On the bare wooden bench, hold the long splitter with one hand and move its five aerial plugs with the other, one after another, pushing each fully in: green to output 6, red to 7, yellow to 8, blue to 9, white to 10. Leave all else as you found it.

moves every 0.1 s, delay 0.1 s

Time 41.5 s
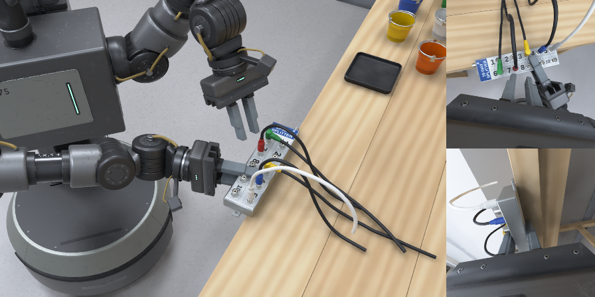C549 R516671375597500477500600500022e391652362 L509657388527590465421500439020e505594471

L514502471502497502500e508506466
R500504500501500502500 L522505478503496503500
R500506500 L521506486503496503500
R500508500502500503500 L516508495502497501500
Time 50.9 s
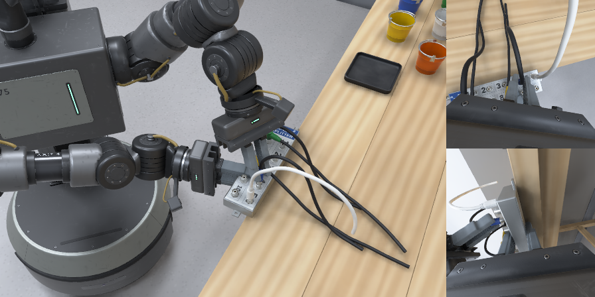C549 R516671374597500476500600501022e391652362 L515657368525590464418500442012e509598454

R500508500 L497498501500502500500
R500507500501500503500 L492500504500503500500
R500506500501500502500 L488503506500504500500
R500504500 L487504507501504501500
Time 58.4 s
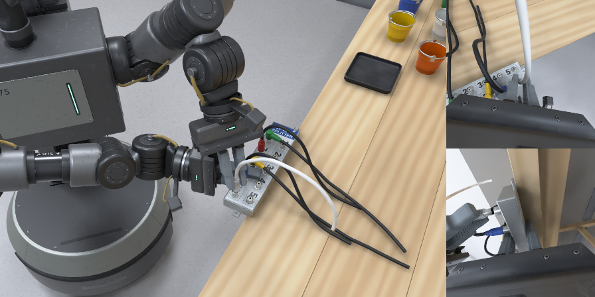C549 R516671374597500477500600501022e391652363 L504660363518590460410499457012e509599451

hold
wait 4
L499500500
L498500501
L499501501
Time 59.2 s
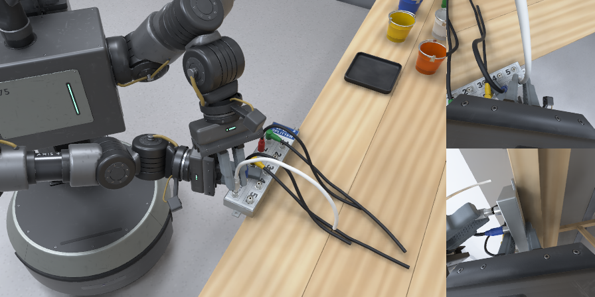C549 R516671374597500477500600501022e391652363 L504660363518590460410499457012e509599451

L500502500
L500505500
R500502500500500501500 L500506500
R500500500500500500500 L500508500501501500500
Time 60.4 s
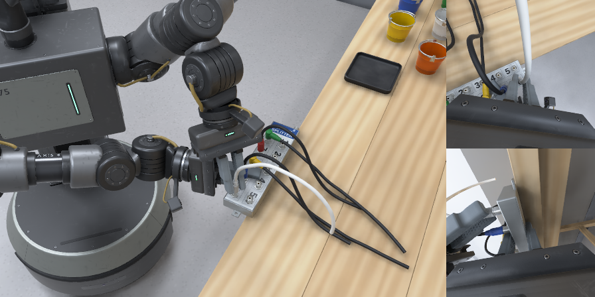C549 R516671374597500477500600501022e391652362 L504663363518590461410500457012e509600450

L499498500
hold
hold
L499499500500500500510
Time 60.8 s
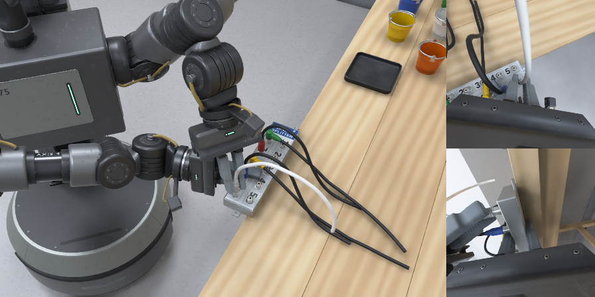C549 R516671374597501476499600501022e391652362 L504663363519590461410500457012e509600450

R500502500 L499499500500500500508
hold
hold
hold
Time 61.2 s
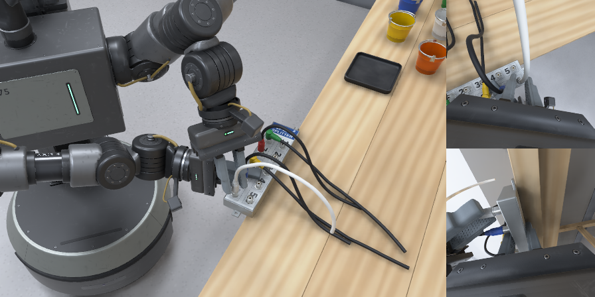C549 R516671374597500476500600500022e391652362 L504663363519590460410500457020e509600450

L499497503500502500500
L497493508500503500500
L493488515500505500500
L491484522500508500500
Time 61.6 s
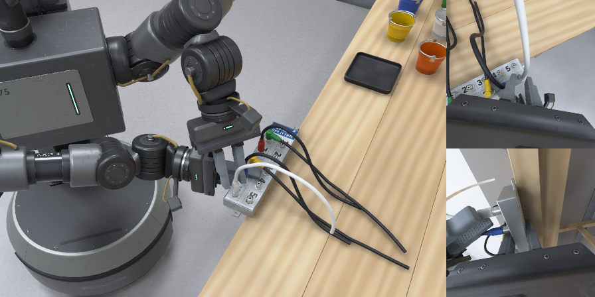C549 R516671374597500476500600500022e391652362 L502660367517590460408500461020e509599454

L493485529500510500500e510504530
L497490534500512500500
L506495536501515500500
L516498538501517500500
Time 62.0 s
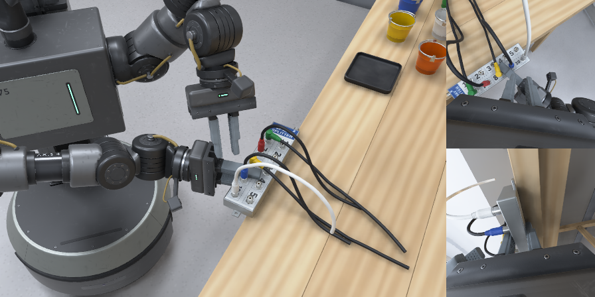C549 R516671374597500477500600500022e391652362 L501655381509590457402500479020e515603469

L522500537501518500500e513518545
L523501537501518500500e505514545
L523502534501517500500e503513539
L524504528501517500540e502513529
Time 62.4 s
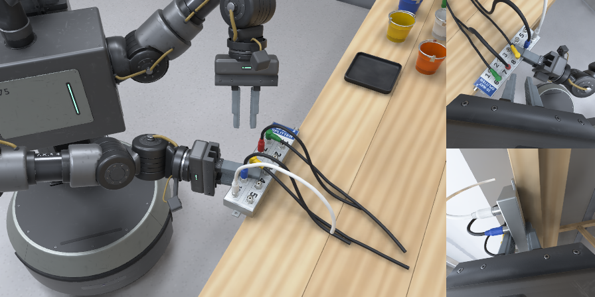C549 R516671374597500477500600500022e391652362 L510655397497590456400500506020e519610488

L525506521501518500540e500508520
L525507516501518500540e498503512
L525508514501517499540
L524509513501516499539
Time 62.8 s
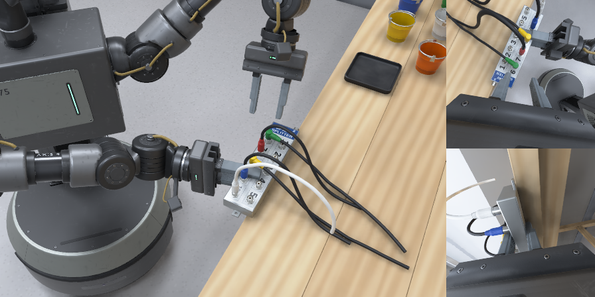C549 R516671374597500477500600500022e391652362 L521658405486590459406500533055e519614495

L521513508501513500500
L517517501500509500500
L511517497500505499500
L506514495
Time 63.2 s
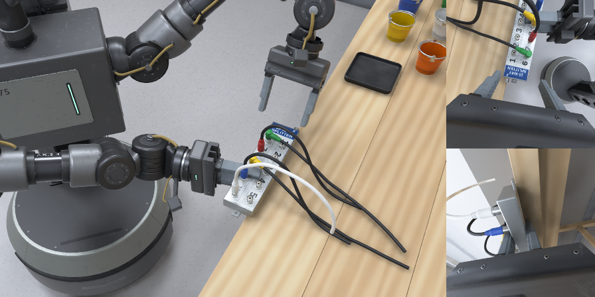C549 R516671374597500477500600500022e391652362 L528664407480590462412500547080e521616493

L502508496
hold
L500501500
hold
hold
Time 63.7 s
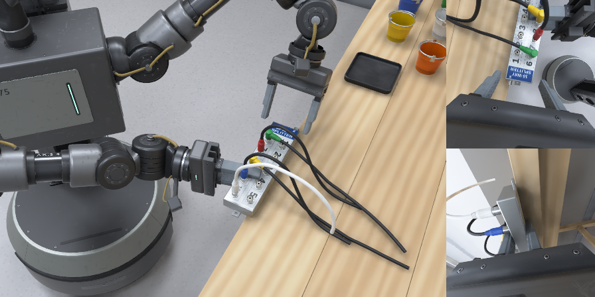C549 R516671374597500477500600500022e391652362 L529667406480590462412500547080e522617493

L500504497
L499509493
L497512491
L496511493
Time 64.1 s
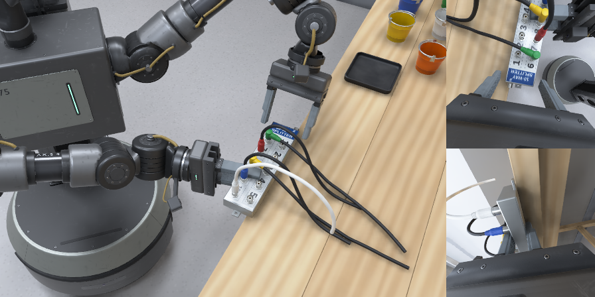C549 R516671374597500477500600500022e391652362 L528670404480591462412500547080e524619491

L498507496500499500500
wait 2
L500500500500500500460
L500500500500500500460
L500500500500500500460
hold
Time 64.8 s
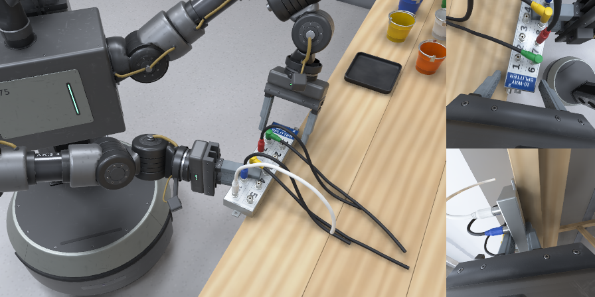C549 R516671374597500477500600500022e391652362 L528672403481591462411500546080e525620491

hold
L500500500500500500460
L500500500500500500490
L500500500500500500490
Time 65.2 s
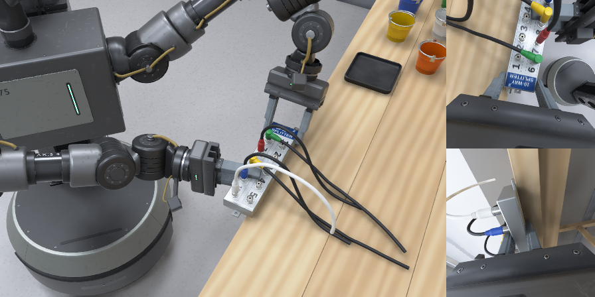C549 R516671374597500477500600500022e391652362 L528672403481591462411500546060e525620491

R500502500501500501512 L500500500500500500490
R500501500
R500499500500500500500
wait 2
R496499501
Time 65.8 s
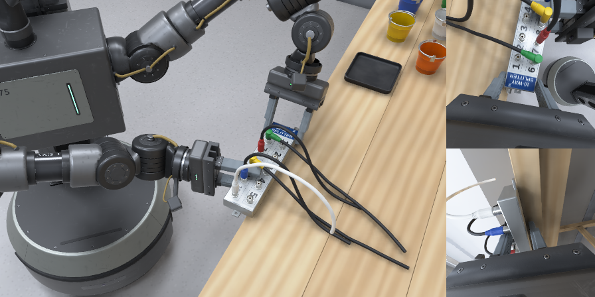C549 R516671375597500477500600500034e391652362 L528672403481591462411500546060e525620491

R492499502
R485500504e491492494 L501500499
R479500505 L503500499
R471500507 L507500497
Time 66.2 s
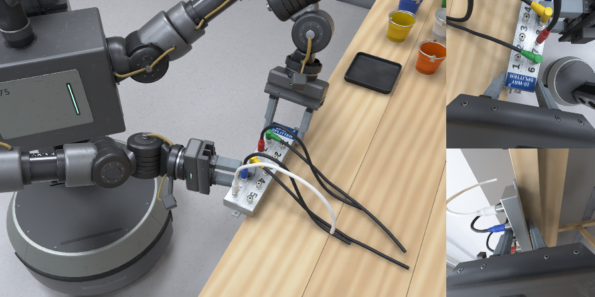C549 R511671376597500477500600500034e387649359 L528672403480591462411500546060e525619490

R464500509 L510500496500500500500
R458500511e476489485 L513500493500501500500
R456499512e476488487 L516501491500501500500
R463500510e480491490 L520501488500502500500
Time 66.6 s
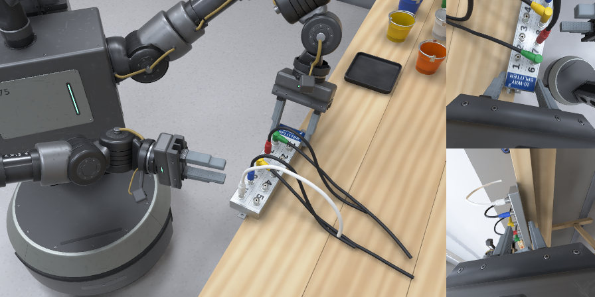C549 R494671380597500477500600500034e377645353 L533672400480590463412500548060e525617486

R473501507e486496493 L523501486500503500500
R486501503e492497496 L525501484500505500500
R495500501 L527501483500506500500
L528501483500506500500
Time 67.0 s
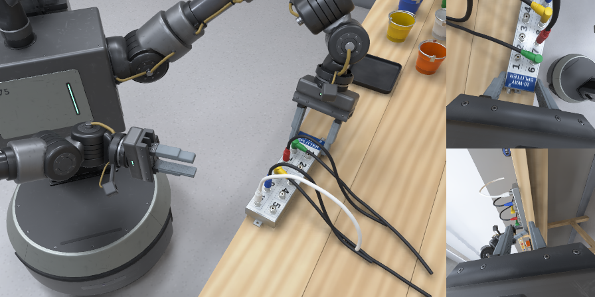C549 R484671382597500477500600500034e373643351 L543672395477590464416500554060e524613474

R500500500 L528501483500506500500
L527501484500506500500
L526501484501506499500
L523501486501505499500
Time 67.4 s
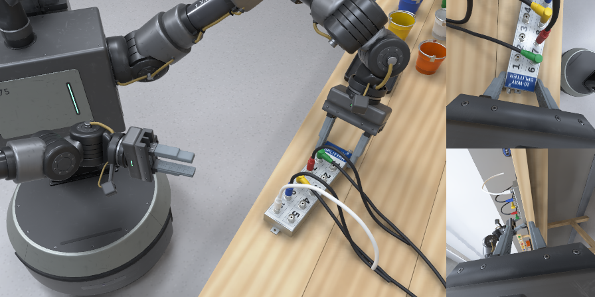C549 R484671382597500477500600500034e373643351 L556672388472590467422500563060e522612455

L519501489500503499500
L514501493501502499500
L510501495
L505501497500500500500
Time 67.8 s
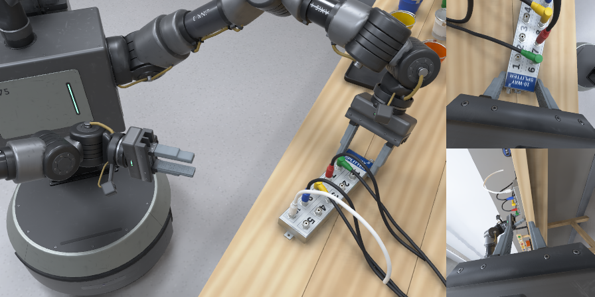C549 R484671382597500477500600500034e373643351 L563672384471590469427500568060e522614445

hold
hold
hold
hold
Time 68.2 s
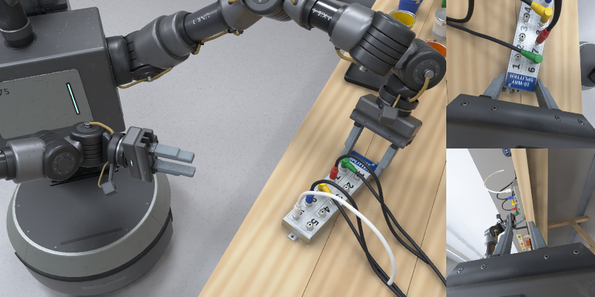C549 R484671382597500477500600500034e373643351 L564672383471590469427500568060e522615444

hold
R501501500
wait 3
L500501499500499500515
hold
hold
L500501500
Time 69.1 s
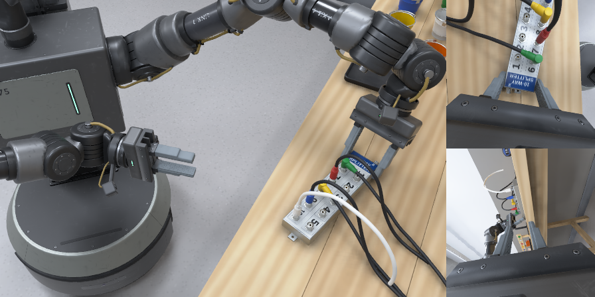C549 R484671382597500477500600500034e373643351 L564672383471590469427500568060e522615444

hold
hold
hold
hold
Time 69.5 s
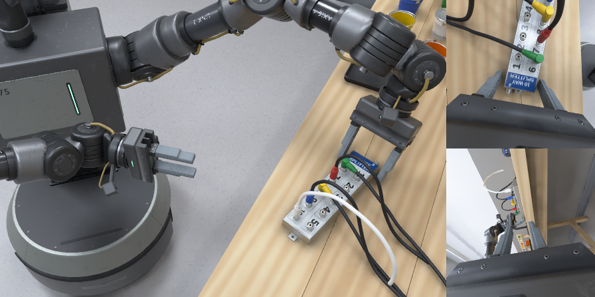C549 R484671382597500477500600500034e373643351 L564672383471590468426500568075e522615444

L500498501
L502494502
L503488505
L502482509
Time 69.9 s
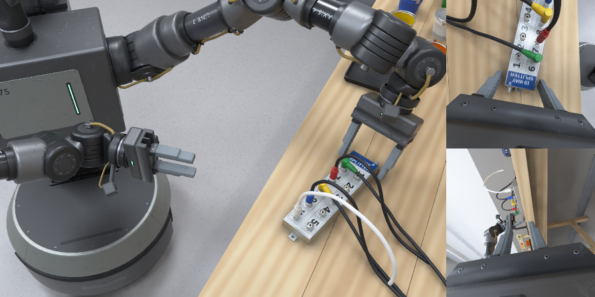C549 R484671382597500477500600500034e373643351 L565670384471590468426500567075e521614444

L498476514
L490473519
L484472522
L481471524
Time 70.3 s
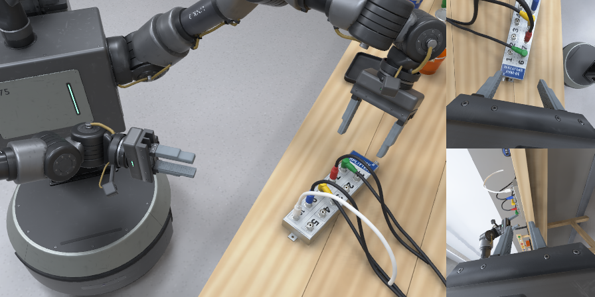C549 R485671382597500477500600500034e373643351 L561658392471590468426500567075e516606450

L481474522
L486481516
L491488510
L496495505
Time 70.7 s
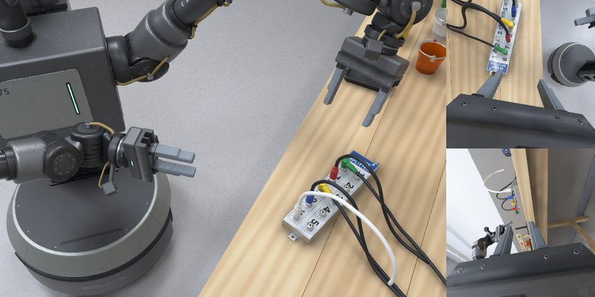C549 R484671382597500477500600500034e373643351 L555650399471590468426500567075e511600457

hold
hold
hold
hold
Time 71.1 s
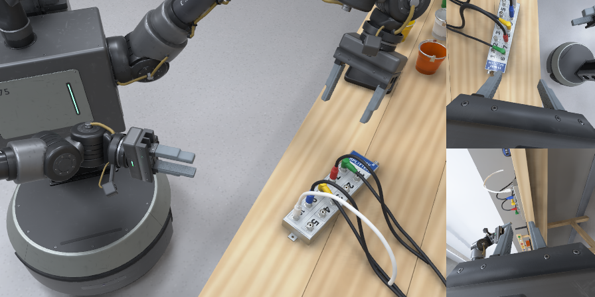C549 R484671382597500477500600500034e373643351 L554649400471590468426500567075e510599457

hold
hold
hold
hold
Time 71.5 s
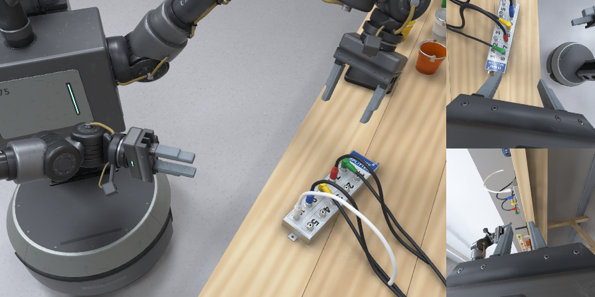C549 R484671382597500477500600500034e373643351 L554649400471590468426500567075e510599457

done
